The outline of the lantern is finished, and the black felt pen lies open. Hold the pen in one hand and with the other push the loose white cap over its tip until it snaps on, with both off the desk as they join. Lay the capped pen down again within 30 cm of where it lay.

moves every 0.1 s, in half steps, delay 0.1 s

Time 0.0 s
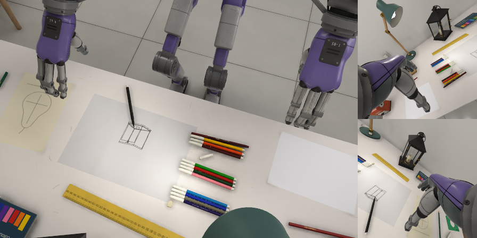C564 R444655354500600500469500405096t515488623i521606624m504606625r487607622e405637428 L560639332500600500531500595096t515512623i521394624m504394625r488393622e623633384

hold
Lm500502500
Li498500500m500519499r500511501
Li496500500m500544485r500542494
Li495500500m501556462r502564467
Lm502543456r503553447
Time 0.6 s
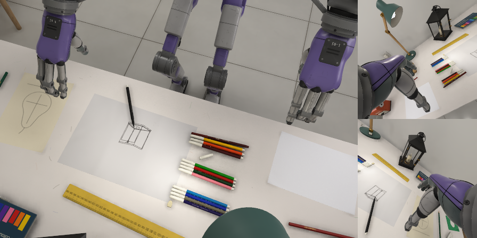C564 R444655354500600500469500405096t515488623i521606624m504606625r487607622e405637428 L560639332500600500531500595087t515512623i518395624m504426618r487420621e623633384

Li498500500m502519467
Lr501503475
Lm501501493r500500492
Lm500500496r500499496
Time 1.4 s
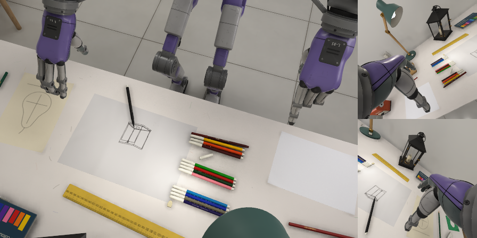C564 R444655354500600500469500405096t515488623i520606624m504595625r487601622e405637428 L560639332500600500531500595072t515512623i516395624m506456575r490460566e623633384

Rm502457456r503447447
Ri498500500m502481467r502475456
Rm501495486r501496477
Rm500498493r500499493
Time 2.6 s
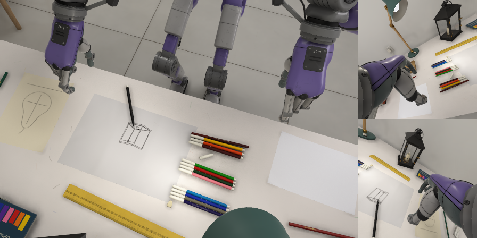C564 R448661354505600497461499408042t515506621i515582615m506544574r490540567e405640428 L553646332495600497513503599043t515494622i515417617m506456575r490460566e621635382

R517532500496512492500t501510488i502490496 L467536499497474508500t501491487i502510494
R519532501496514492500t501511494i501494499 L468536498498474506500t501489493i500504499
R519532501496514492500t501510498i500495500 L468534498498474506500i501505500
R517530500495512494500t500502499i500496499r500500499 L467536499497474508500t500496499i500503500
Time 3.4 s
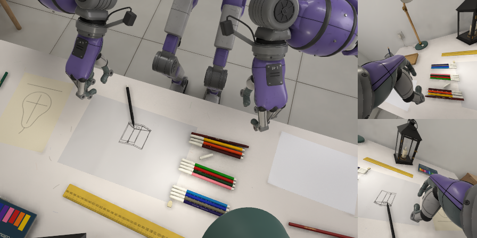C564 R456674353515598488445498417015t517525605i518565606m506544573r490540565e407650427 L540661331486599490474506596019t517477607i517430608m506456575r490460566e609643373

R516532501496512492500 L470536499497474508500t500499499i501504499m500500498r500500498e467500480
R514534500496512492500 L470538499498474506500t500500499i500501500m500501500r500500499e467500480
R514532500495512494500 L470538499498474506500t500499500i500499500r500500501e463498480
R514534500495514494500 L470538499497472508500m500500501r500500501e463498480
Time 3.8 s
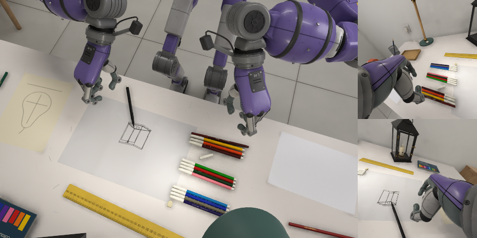C564 R459680354518597483437499422016t517525606i517568608m506544574r490540566e409654427 L533668331484598486456506590018t517477606i517432607m506456574r490460565e603643369

R513536502494514491500e506520502 L471540500497472508500e464500482
R512534501494512491500 L474538499497474508500e465498484
R507532500495512494500 L477538501498476506500e469498486
R507528500496510495500 L483532500498478506500e473498489
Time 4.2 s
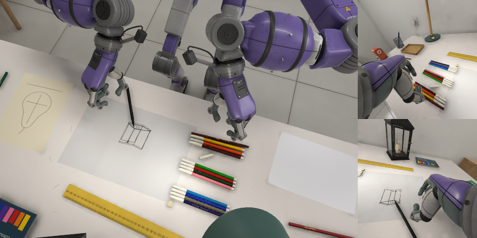C564 R462687353522595477430499429016t517525606i517568608m506544574r490540566e410658428 L527676330482596481440504580018t517476606i517430608m506456574r490460566e596643365

R503522499498508496500 L490526500499484504500e483498493
R502514501498504496500 L496516499499490502500e491500496
L497508501e497500498
hold
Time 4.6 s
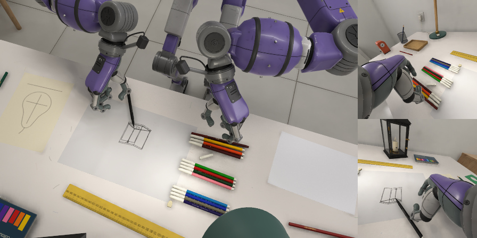C564 R462691353523594475427500432016t517525606i517568608m506544574r490540566e411662428 L525681330481596478432503573018t517476606i517430608m506456574r490460566e592642363

hold
hold
R508504503
R518506505
R529512507502500501500
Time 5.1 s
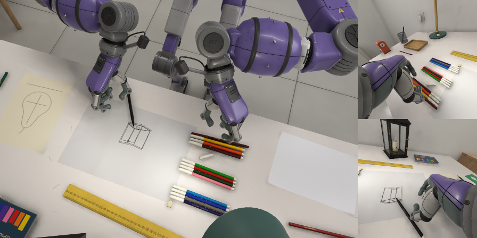C564 R463691354524594474427500432016t517525606i517568608m506544574r490540566e411662428 L525681330482596478432504573018t517476606i517430608m506456574r490460566e591642363

R533518508
R530524506
R524526504
R512524503
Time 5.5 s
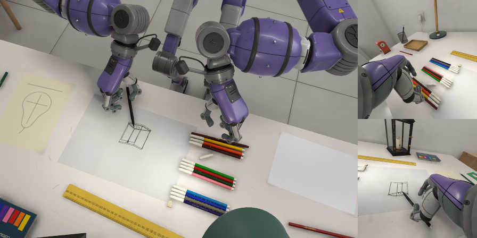C564 R469695355523594475427500432016t517525606i517568608m506544574r490540566e415665426 L525681330482596478432504573018t517476606i517430608m506456574r490460566e591642363

R506520502
hold
R502504501
hold
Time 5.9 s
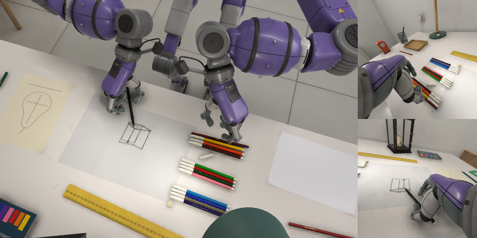C564 R471698355523594475427500432016t517525606i517568608m506544574r490540566e416667426 L525681330482596478432504573018t517476606i517430608m506456574r490460566e591642363

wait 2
R498504499
R498508499
R500510500
R500508500
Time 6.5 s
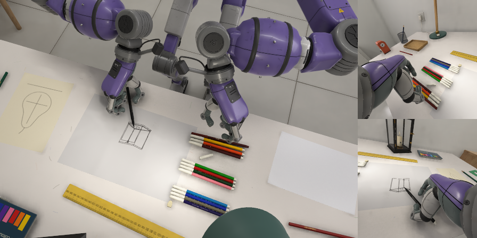C564 R470699356523594475427500432016t517525606i517568608m506544574r490540566e416668426 L525681330482596478432504573018t517476606i517430608m506456574r490460566e591642363

R500508500
R500508500
R500508500
R500500500
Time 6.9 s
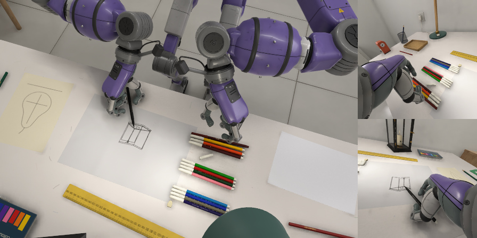C564 R470701356523594475427500432016t517525606i517568607m506544574r490540566e416668427 L525681330482596478432504573018t517476606i517430608m506456574r490460566e591642363

Rt499500501
hold
hold
hold
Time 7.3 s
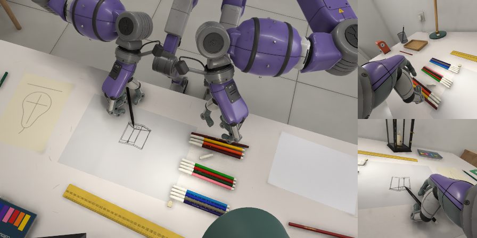C564 R470700356523594475427500432016t517525606i517568608m506544574r490540566e416668427 L525681330482596478432504573018t517476606i517430608m506456574r490460566e591642363

hold
R500500500
Rt500503500i500497500
R500500500498502499500t500505500i500495500
hold
R500500500500500500500i500495500
Rt500502500i500495500
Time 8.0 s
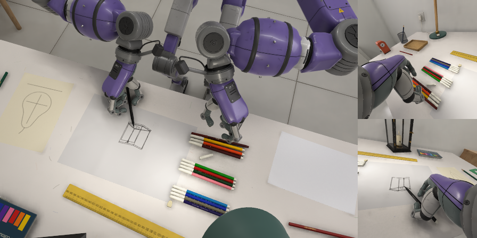C564 R470700356523594474426500433010t517530607i518564608m506544574r490540566e416669427 L525681330482596478432504573018t517476606i517430608m506456574r490460566e591642363

Ri500495500
Rt500502500i500495500
Rt500503500i501495500
Rt500504500i501495500
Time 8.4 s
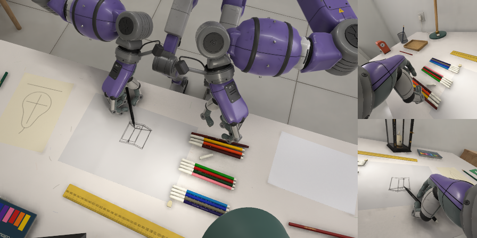C564 R470700356523594475426500432005t517532607i518559608m506544574r490540566e416669427 L525681330482596478432504573018t517476606i517430608m506456574r490460566e591642363

Ri501495500
Rt500503500i500495500
Rt500503500i500495499
Rt500501499i500498499r500500499
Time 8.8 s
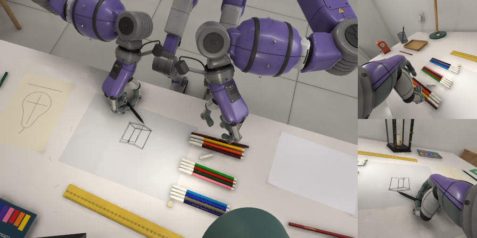C564 R470700356523594475426500432000t517535607i519554609m506544574r490540566e416669427 L525681330482596478432504573018t517476606i517430608m506456574r490460566e591642363

Rt501504498i501495497m500500498r500501498
Rt501504497m500500497r500500497
Rm500500497r500500497
Ri501495497m500500497r500500497
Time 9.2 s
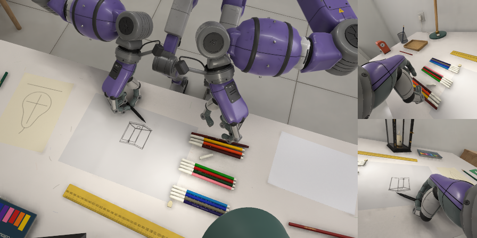C564 R470700356523594475426500432000t518536606i519553608m506544572r490540564e416669427 L525681330482596478432504573018t517476606i517430608m506456574r490460566e591642363

Rt500505498i501494497m500500497r500500497
Rt500506498m500500497r500500497
R500498500t501504498i501496498m500500497r500501497
R500490500t501503498i501497498m500500497 L497502501500498500500
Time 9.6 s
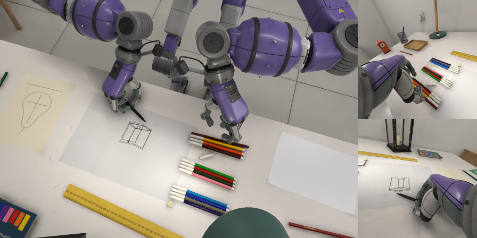C564 R470700356523594475426500432000t517535606i519552608m506544569r490540560e416669427 L525681330482596478432504573018t517476606i517430608m506456574r490460566e591642363

R500480500500498500500 L496504499499496502500e495492497
R499474497503492499500t500503499m500500499 L493506500499494502500e489488495
R500472493506482499500 L493506500499494502500e489488495
R498468484509472497500 L492508502501494503500e491492496
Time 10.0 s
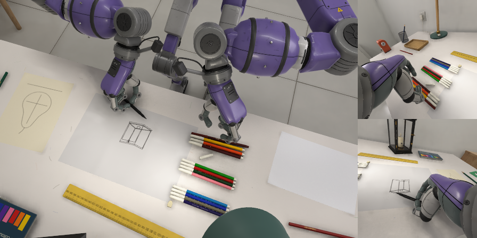C564 R471696355524594477429501430000t518535606i520552608m506544566r490541559e415667426 L524681330481596477430503571018t517476606i517430608m506456574r490460566e590641362

R498468474511466498500 L493508500501494503500e491490496
R496468466513464499500 L493510500499492502500e486492495
R500474461514464497500t501504498 L493510500499492502500e486496495
R500476457512464496500i500496498 L493510500499494502500e488500497
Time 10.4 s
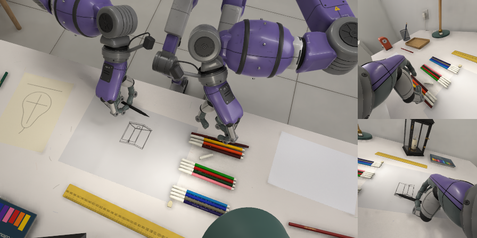C564 R470690350529595491447508415000t517535606i520553608m506544566r490541559e413661424 L523683330481595476426503567018t517476606i517430608m506456574r490460566e588639362

R500482457512464496500t501505498m500501499r500501499 L496510499501494503500
R500482457511464498500t501506497i501495497m500501498r500501498 L496510499501492503500
R501486455511464498500t501505498 L497512501499492502500
R500490454511464498500t501504498i501496497m500500498 L497512501499494502500
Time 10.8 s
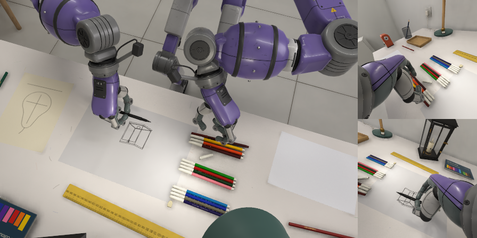C564 R471686342531595508471518406000t518535606i519553608m506545565r490542558e415656419 L522685330481595475423501563018t517476606i517430608m506456574r490460566e586640361

R501490452511464498500t500503499i500497498m500499500 L497512501499494502500
R501492452513462499500i500496498r500500501 L497512501499494502500
R503494453513464499500t501504498m500500501 L497512501499492502500
R501494455511466498500t501505498i501495497r500501500 L500512500499492502500
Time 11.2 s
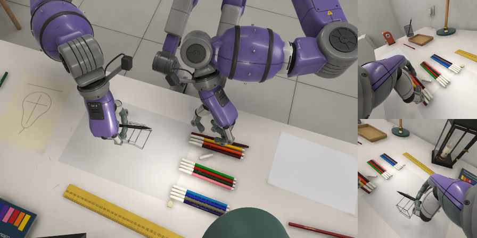C564 R471685333528593525497527404000t518535606i519553608m506544564r490542557e421652410 L521688330481594473420501560018t517476606i517430608m506456574r490460566e584642361

R502494458509468497500i501494496m500501499 L500510500501494503500
R501496467508474498500t500506497r500501498 L500508500501496503500
R501498477504482501500i501493496 L500506500
R501500488502490501500m500500499 L500502500500498500500
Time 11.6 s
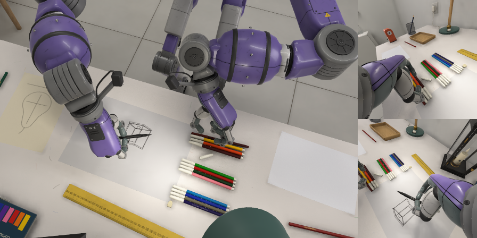C564 R471683326524590537517534407000t518536606i519553608m506545564r490543556e432647401 L521690330481594472417500556018t517476606i517430608m506456574r490460566e583644361

L500500500
R498500499t500504498i501495497
Rt500503499i501497498m500500501r500499501
Rm500500502r500499502
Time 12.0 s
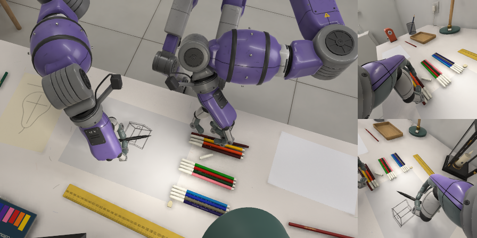C564 R471683325522590538519534408000t518535606i519553608m506545563r490543556e435646399 L521690330481594472417500556018t517476606i517430608m506456574r490460566e583644361

Rm500499503r500499503
Rr500499502
hold
L497502493
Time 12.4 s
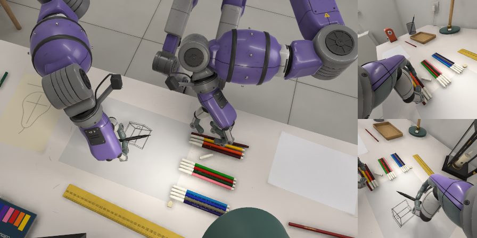C564 R471683325522590538519534408000t518535607i519553609m506544566r490542559e435646399 L521690330481594472417500556018t517476606i517430608m506456574r490460566e583644361

L495508475
L493518461
L494528459497500501500e491504499
L495532468497500501500
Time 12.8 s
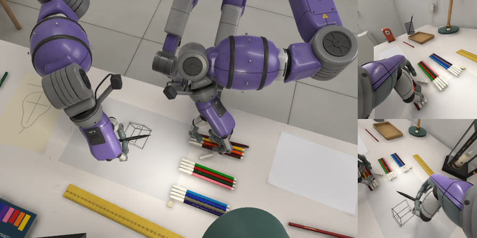C564 R471683325522590538519534408000t518535607i519553609m506544566r490542559e435646399 L520692325481594472417500556018t517476606i517430608m506456574r490460566e582644361

L497530479
L500528490
L499524497
L500518500
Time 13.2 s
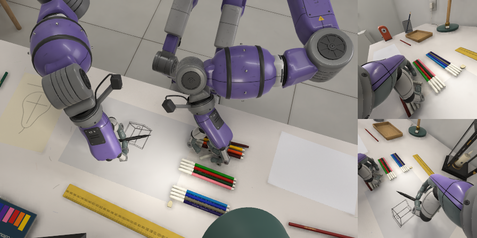C564 R471683325522590538519534408000t518535607i519553609m506544566r490542559e435646399 L520699321481594471417500556018t517476606i517430608m506456574r490460566e581646361

hold
L500502500
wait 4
L500502500
hold
Lt501496500i501504500
Lt501495500i501505500
hold
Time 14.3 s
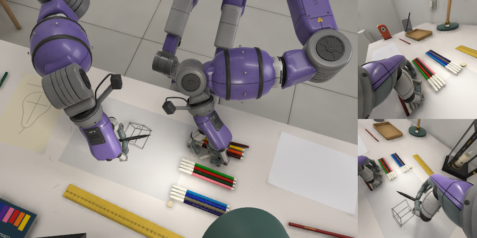C564 R471683325522590538519534408000t518535607i519553609m506544566r490542559e435646399 L519700321481594471417500556017t517476606i517431608m506456574r490460566e581648361

Li500505500
Li500505500
Lt500498500i500505500
Lt500497500i501505500
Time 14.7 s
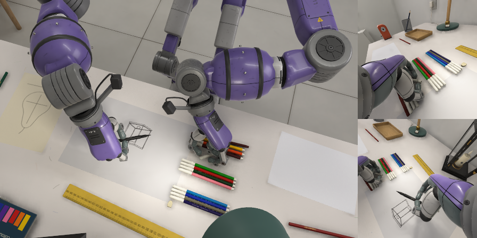C564 R471683325522590538519534408000t518535607i519553609m506544566r490542559e435646399 L519700321481594471417500556010t518471606i518437608m506456574r490460566e581648361

Lt500496500i501505500
L500502500t500496500i501505500
Lt499496500i500505500
Li500505500
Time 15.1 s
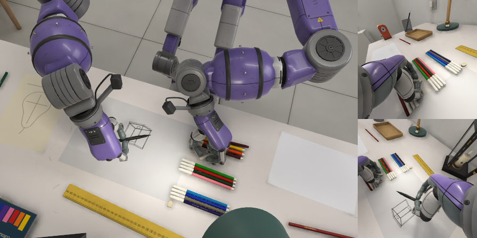C564 R471683325522590538519534408000t518535607i519553609m506544566r490542559e435646399 L519700321481594471417500556003t518468606i519443608m506456574r490460566e580648361

Lt499497500i500505500
Lt500501500i500501500
Lt500498499i500502498m500500499r500500499
Lt501496498i501504497m500500497r500500497
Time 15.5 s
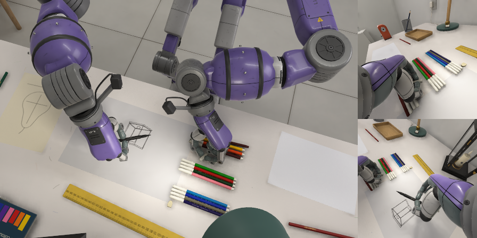C564 R471683325522590538519534408000t518535607i519553609m506544566r490542559e435646399 L519700321481594471417500556000t518466606i519447608m506456574r490460566e581648361

Lt501495498
Lt500494498i501505498m500500497r500500497
Lt500496498i501504498m500500497r500500497
Lt500497499i501504499m500500497
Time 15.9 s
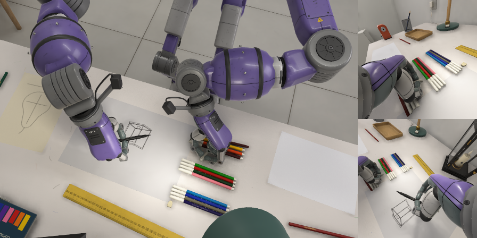C564 R471683325522590538519534408000t518535607i519553609m506544566r490542559e435646399 L519700321481594471417500556000t518465606i519447607m506456571r490460563e581648361

Lt500496498m500500497r500500497
Lm500500497r500500497
L498498499i500504498m500500497
L498488499t500495498m500500497r500499498
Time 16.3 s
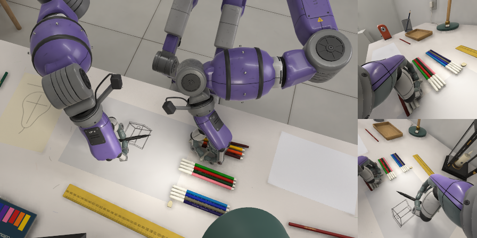C564 R471683325522590538519534408000t518535607i519553609m506544566r490542559e435646399 L519700321481594471417500556000t518465606i520447608m506456568r490460559e581648361

L498478499498502499500m500500497r500499498
L499472502495510497500t499497499i500502499m500499498
L495470504491518492500m500499500r500499500
L488466507486524488500m500500502r500499501
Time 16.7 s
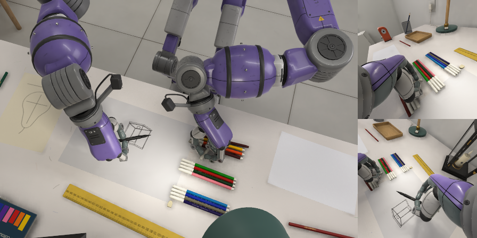C564 R471683325522590538519534408000t518535607i519553609m506544566r490542559e435646399 L519697321481594470419502558000t518465606i519447608m506456564r490459557e581646361

L480466511485528487500t500497499r500500502
L474468516483530486500
L469472517483530486500e487478494
L465476520483528486500e483478493
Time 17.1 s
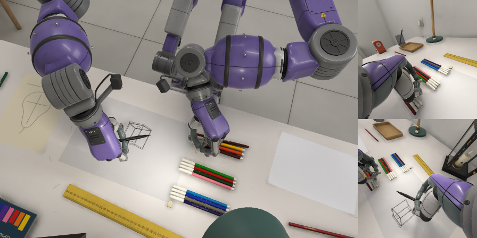C564 R471683325522590538519534408000t518535607i519553609m506544566r490542559e435646399 L516690323483592464432515572000t517465606i519447608m506456566r490458559e581643360

L462480517485528487500
L459482518483530486500
L460486516483530486500
L458490515482530488500
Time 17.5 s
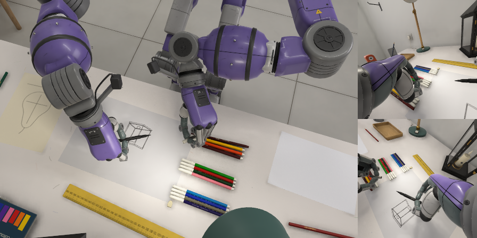C564 R471683325522590538519534408000t518535607i519553609m506544566r490542559e435646399 L508685326484589457450530581000t517465606i519447608m506456566r490458559e577639359

L458492512483530489500e481488497
L460494509486528488500e478484497
L463496504486526488500
L470500501490520490500
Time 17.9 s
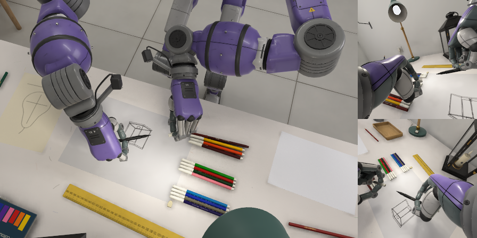C564 R471683325522590538519534408000t518535607i519553609m506544566r490542559e435646399 L500683328482585450471544585000t517465606i519447608m506456566r490458559e572637358

L480500501492514494500
L491498499
hold
hold
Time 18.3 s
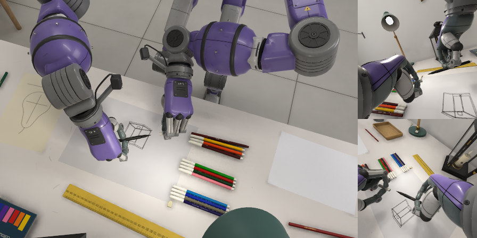C564 R471683325522590538519534408000t518535607i519553609m506544566r490542559e435646399 L495683328481583447482550585000t517465606i519447608m506456566r490458559e570636358

hold
L498500499500502500500
L494498498500504500500
L492494497502506501500
L492492494502508501500
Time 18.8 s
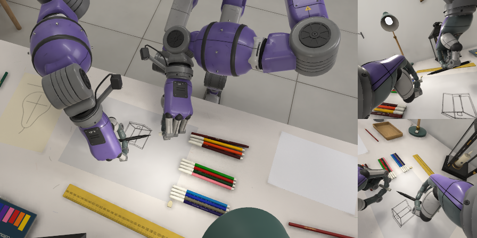C564 R471683325522590538519534408000t518535607i519553609m506544566r490542559e435646399 L495683328480583447483550585000t517465606i519447608m506456566r490458559e570636358

L493492496502508501500
L493494496499508502500
L492494494501508503500
L492494494502508501500
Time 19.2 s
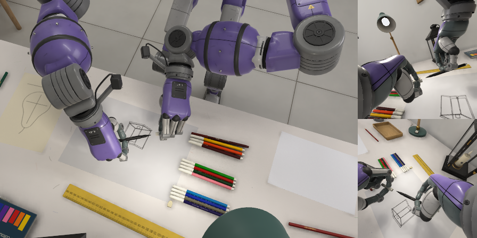C564 R471683325522590538519534408000t518535607i519553609m506544566r490542559e435646399 L493681327477583449487549586000t517465606i519447608m506456566r490458559e572635358

L492496494502512497500
L489498495503516492500e509484501
L489500495504518491500e509480501
L489498495503516492500e504482501
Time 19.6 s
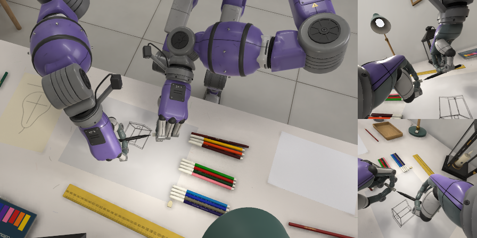C564 R471683325522590538519534408000t518535607i519553609m506544566r490542559e435646399 L491681326474584452495548587000t517465606i519447608m506456566r490458559e574633358

L491500496503514492500
L489498495
L491498496
L491500496
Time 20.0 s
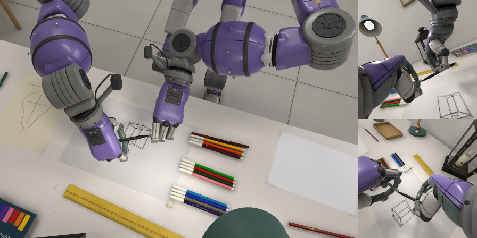C564 R471683325522590538519534408000t518535607i519553609m506544566r490542559e434646399 L489680325474586456506547588000t517465606i519447608m506456566r490458559e575630358

L492500497
L494502498
R502500501 L496502502
L497504505t501498498m500500501r500500501
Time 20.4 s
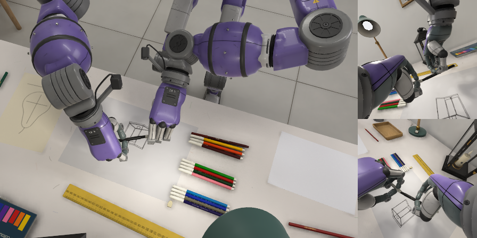C564 R471683325522590538519534408000t518535607i519553609m506544566r490542559e434646399 L487680325474586456506547588000t517465606i519447608m506456566r490458559e573630358

L498504506
L498504506499498502500
L498502506499494504500
L496502502498490506500
